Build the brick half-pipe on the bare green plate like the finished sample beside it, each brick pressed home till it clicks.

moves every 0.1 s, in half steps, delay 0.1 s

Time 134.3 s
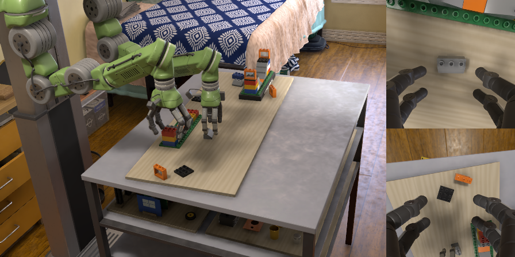C529 R468685588500600500413500549065t519459647i518541647m482540646r482459646e401647618 L502716649500600500520500598070t519543646i518457647m482456647r482544647e442668695

L497536502t500491500i500508500m500508500r500492500
L498534504500502500500t500488500i500512500m500512500r500488500
L499518503t500488500i500512500m500512500r500488500
L498506501t500488500i500512500m500512500r500488500
Lt500489500i500512500m500512500r500488500
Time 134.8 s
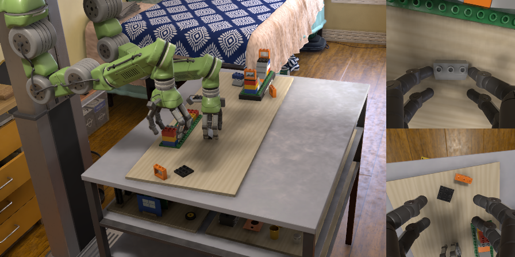C529 R468685588500600500413500549065t519459647i518541647m482540646r482459646e401647618 L502722649500600500521500598045t519530647i518469647m482469647r482531647e441671696

Lt500494499i500510498m500509498r500491498
Lt500480493i500530489m500525490r500474490
Lt500467484i500547475m500539478r500461478
Lt500464482i500550471m500538477r500462477
Lt499460480i500554468m500526484r500474484
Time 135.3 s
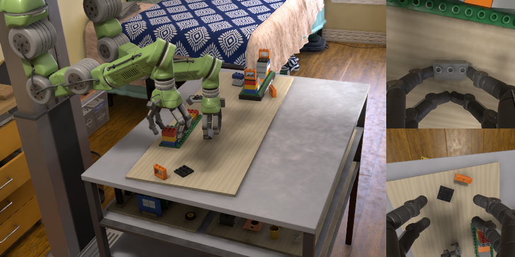C529 R468685588500600500413500549065t519459647i518541647m482540646r482459646e401647618 L502722649500600500521500598041t519527646i518471647m482495638r482505638e441671696

Lt499461481m500525486r500475486
hold
Lr500475484
L498494501
L496478505500508500500m500525483
